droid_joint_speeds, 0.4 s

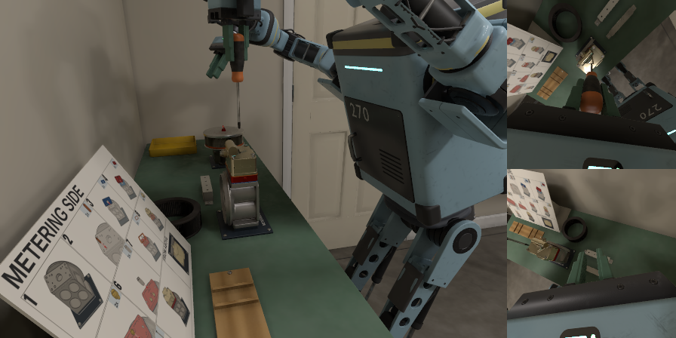R joints 144 73 -102 121 -81 66 18, 466 -282 1213, 54 35 -76, 54 -84 0, 20. L joints 142 5 -93 74 -56 99 11, 434 -28 1265, 1 -1 -100, -87 -50 0, 29. Torso joints 476. Base. Camera 556 735 1276, -19 -92 -35, -98 21 -3

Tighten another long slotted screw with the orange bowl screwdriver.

[0.00, 0.00, 0.00, 0.00, 0.00, 0.00, 0.00, 0.82, 0.19, 0.12, -0.35, 0.04, 0.23, -0.16, 1.66, 0.90, 0.001, 0.000, 0.000, 0.000]
